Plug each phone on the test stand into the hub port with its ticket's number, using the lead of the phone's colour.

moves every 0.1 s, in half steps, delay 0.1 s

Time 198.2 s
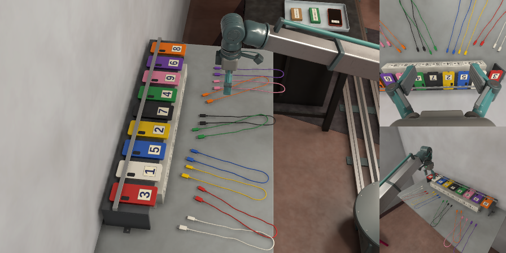C548 R534767541500600500490500401096e558718542

hold
B500505500
B500518500
B500531500
B500536500
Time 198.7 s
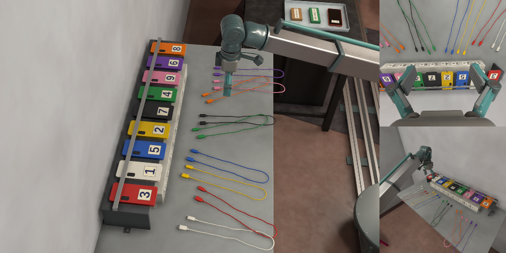C548 R534767537500600500490500401096e558718540

B500529500
B500514500
hold
hold
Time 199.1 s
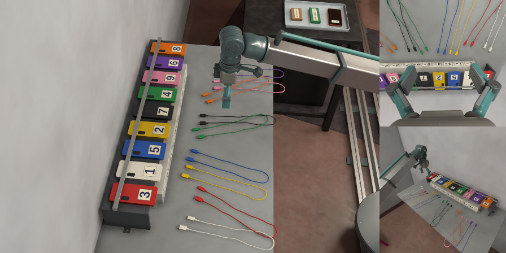C548 R533767526500600500490500401096e557718527

hold
hold
hold
hold
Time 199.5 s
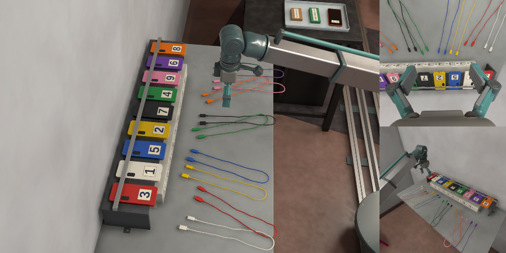C548 R533767527500600500490500401096e557718528

R485500529500498502460
R469500561500496504460
R452502594500494508460
R445506607498492510460
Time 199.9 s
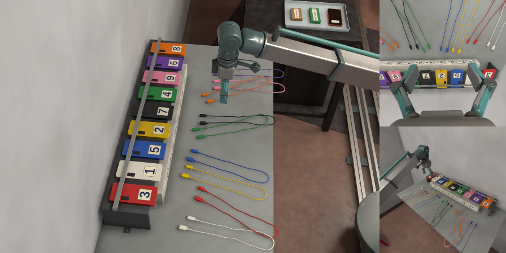C548 R530767533498600500491500400084e555718532

R447516601499490512460
R452528590499490512460
R461548574501490512500
R469564557501490512500
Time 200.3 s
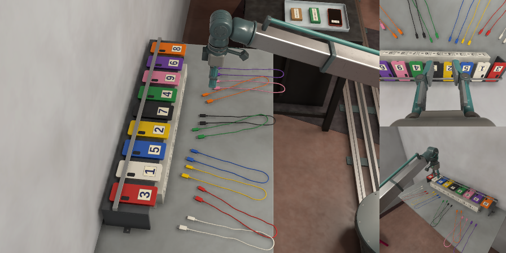C548 R521770550492600499497498400028e550720548

R480586541501490512500
R485602527501488514500
R493618514501486516500
R496628504499486516500
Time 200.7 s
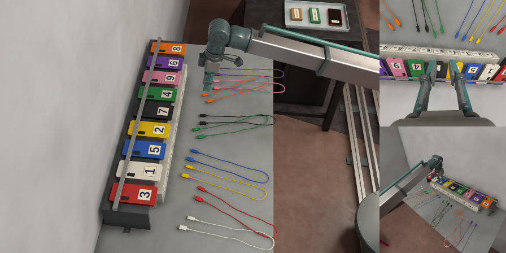C548 R517786557484599498504499400024e549733556

R500634500499486516500
R500636500499486518500
R500636500499486516500
R500636498499488516500
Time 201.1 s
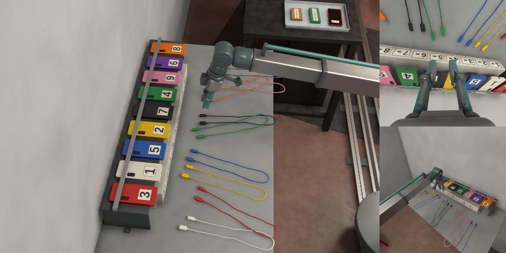C548 R516810558475597496513499401024e555755557

R498634498501490512500
R500628500501490512500
R500608500
R500582500
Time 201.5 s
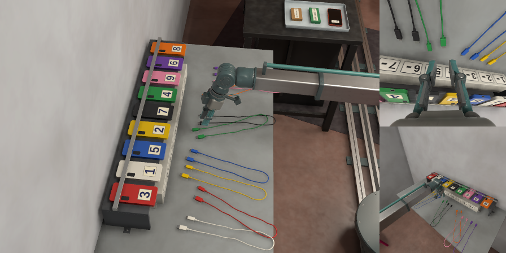C548 R516833558468594494520500402024e559777558

R500548500500498502500
hold
hold
hold
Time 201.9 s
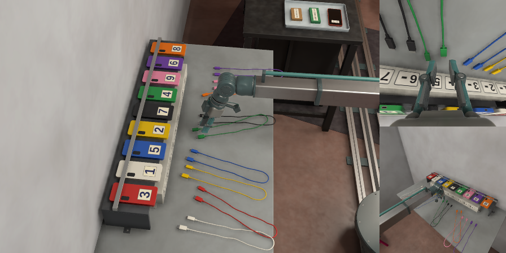C548 R516841558466594493521500402024e560787559

hold
R494516506500502500500
R491530512
R491542514
R494542508
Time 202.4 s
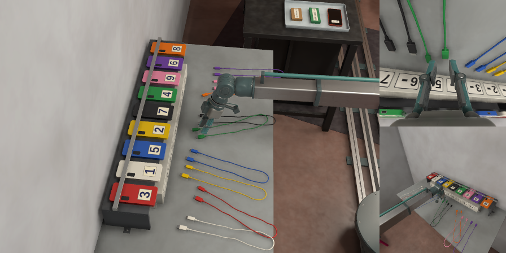C548 R515845559466594493520500402024e559789559

R500528492
R503516482
R503508482
R502508492
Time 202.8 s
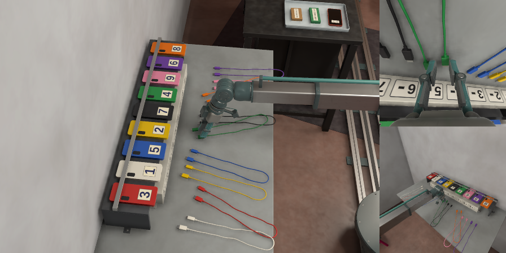C548 R515849558466594493520500402024e559794559

R500512498
R500516500
R500514500
hold
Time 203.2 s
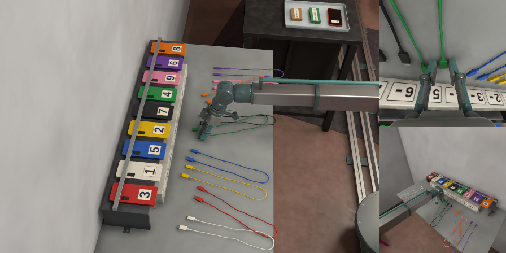C548 R515852557466594493520500402024e559796558

hold
R500500500500500500476
hold
hold
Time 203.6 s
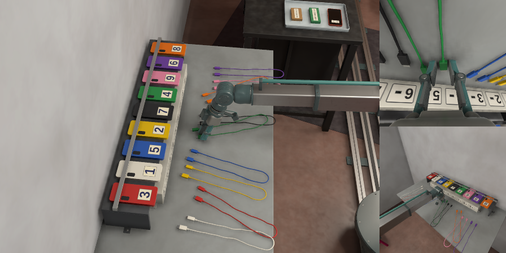C548 R515852557466594493520500402021e559797558

hold
hold
hold
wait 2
R498472498500504500500
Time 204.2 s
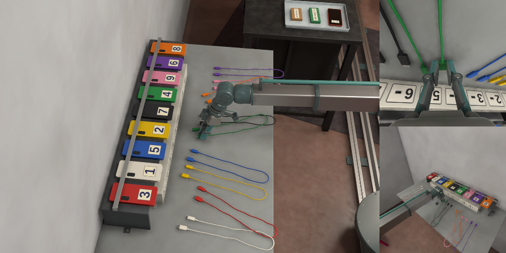C548 R515852557466594493520500402015e559797558

R492444494500506500500
R481426487500514500500
R469430479500520500500
R450448466500526500500
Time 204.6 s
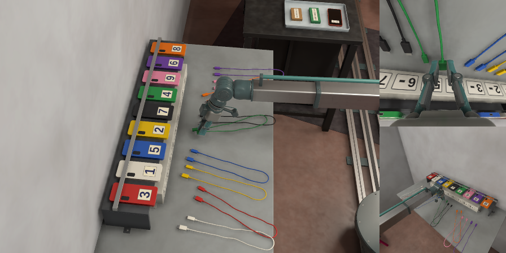C548 R513843556466594495515500401015e558790557

R436468457500530500500
R426496449500532500500
R426516449500530500500
R444536462500520502500
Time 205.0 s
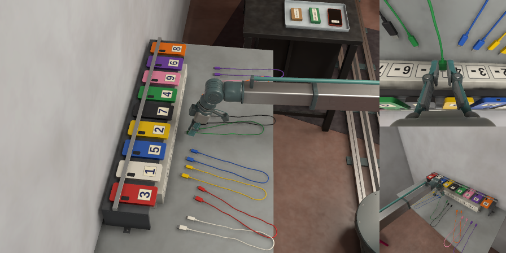C548 R502838548466594501497500400015e548784548

R465542478500512502500
R486532491
hold
hold
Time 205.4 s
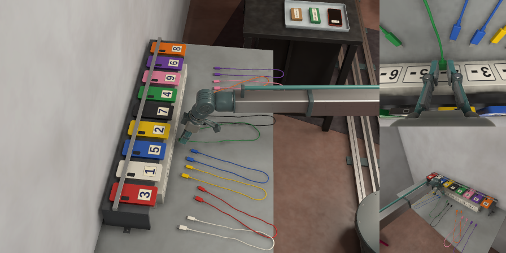C548 R496844544466594504489500401015e541790541

R500500500
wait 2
R494500500
R488500503
R484502503
R484500503
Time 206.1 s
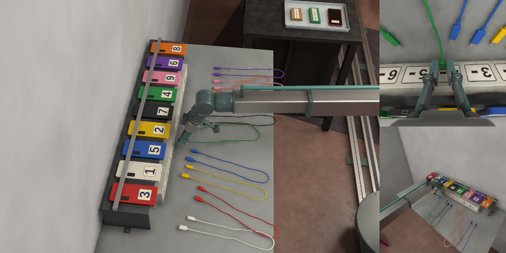C548 R495845544465594504489500401015e540790541

R480500503
R476500503
R472500503
R468500503
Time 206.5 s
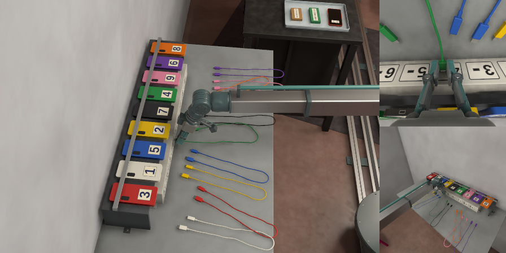C548 R493845544466594504489500401015e537790542

hold
hold
R492502500
R502502500
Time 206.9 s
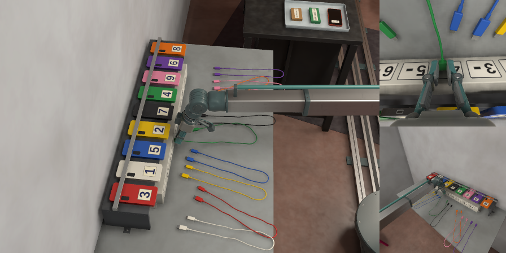C548 R491845545468595504489500401015e534790542

R504500500
hold
hold
R504500500500500500510
